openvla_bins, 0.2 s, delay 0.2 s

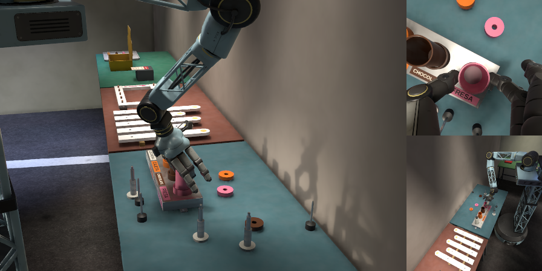R -68 123 1531, 30 77 57, 62 30 -72, 49, tips 0 -38 176, 30 95 176, 0 34 178, -30 95 176. Camera 1576, 1 -93 -37

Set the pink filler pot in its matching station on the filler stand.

128 128 128 128 128 128 87 128 126 128 128 128 128 128 129 128 128 128 128
